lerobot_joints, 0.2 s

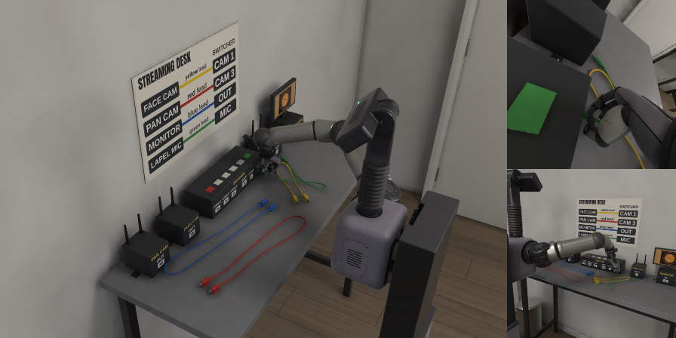R joints 113 45 46 70 95 80 -45, 568 -354 20, 23 21 -95, -37 -88 -29, 0, tips 10 34 89, 16 44 92, 5 38 53, -9 36 47. Torso joints 756. Base. Camera -260 1089 1164, 43 -71 -56, -85 -52 0
{"j1.pos": 113.5, "j2.pos": 45.4, "j3.pos": 45.9, "j4.pos": 70.3, "j5.pos": 95.1, "j6.pos": 79.9, "j7.pos": -44.5, "grip.pos": 0, "thumb_x.pos": 10.0, "thumb_y.pos": 33.8, "thumb_z.pos": 89.5, "index_x.pos": 16.3, "index_y.pos": 44.3, "index_z.pos": 92.0, "middle_x.pos": 5.3, "middle_y.pos": 37.7, "middle_z.pos": 52.7, "ring_x.pos": -9.0, "ring_y.pos": 35.8, "ring_z.pos": 46.7, "t1.pos": 756.2, "forward.pos": 0.0, "left.pos": 0.0, "turn_left.pos": 0.0}

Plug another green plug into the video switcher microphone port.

{"j1.pos": 115.7, "j2.pos": 48.0, "j3.pos": 45.0, "j4.pos": 75.3, "j5.pos": 93.8, "j6.pos": 80.2, "j7.pos": -42.6, "grip.pos": 0, "thumb_x.pos": 16.4, "thumb_y.pos": 48.3, "thumb_z.pos": 80.3, "index_x.pos": 18.9, "index_y.pos": 28.7, "index_z.pos": 80.5, "middle_x.pos": 5.3, "middle_y.pos": 37.5, "middle_z.pos": 53.1, "ring_x.pos": -9.1, "ring_y.pos": 35.9, "ring_z.pos": 46.6, "t1.pos": 756.2, "forward.pos": 0.1, "left.pos": 0.0, "turn_left.pos": 0.0}
